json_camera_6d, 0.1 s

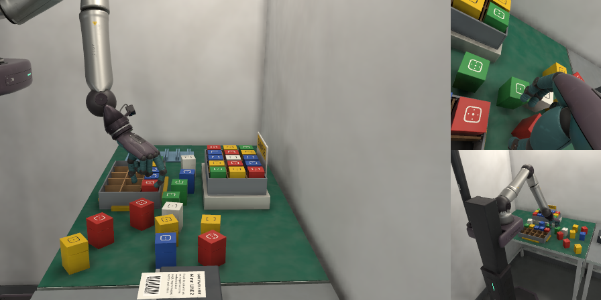R -214 82 1134, -2 96 29, 96 11 -27, 54, tips 15 12 124, 24 81 125, 6 82 125, -10 40 66, -21 40 59. Base. Camera 520, 3 -96 -29
{"arm": {"position": [-0.214, 0.082, 1.134], "rotation": [0.287, -0.271, 0.919, 0.957, 0.106, -0.268], "gripper": 0.054, "thumb": [0.015, 0.012, 0.124], "index": [0.024, 0.081, 0.125], "middle": [0.006, 0.082, 0.125], "ring": [-0.010, 0.040, 0.066], "little": [-0.021, 0.040, 0.059]}, "base": [0.000, 0.000, 0.000]}

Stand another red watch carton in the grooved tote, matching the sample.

{"arm": {"position": [-0.213, 0.092, 1.101], "rotation": [0.466, -0.251, 0.849, 0.885, 0.161, -0.438], "gripper": 0.055, "thumb": [0.015, 0.012, 0.124], "index": [0.024, 0.082, 0.125], "middle": [0.006, 0.082, 0.125], "ring": [-0.010, 0.040, 0.066], "little": [-0.021, 0.039, 0.060]}, "base": [0.000, 0.000, 0.000]}
